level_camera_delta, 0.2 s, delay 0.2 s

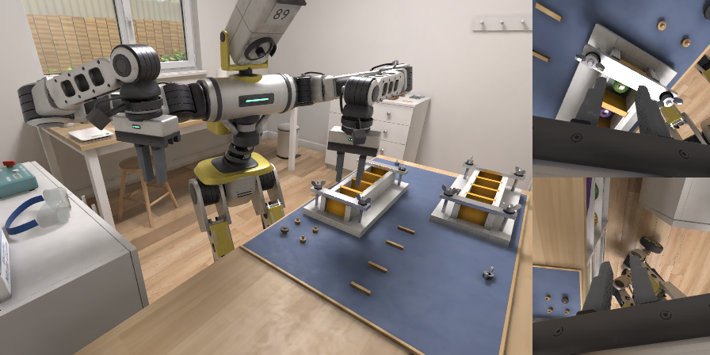R -219 251 537, 0 100 0, -93 0 36, 22. L 205 313 667, 0 100 1, -91 -1 42, 36. Base. Camera 452, 0 42 91, 100 -1 0

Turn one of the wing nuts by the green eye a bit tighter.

L526502477500425500500 B500500500
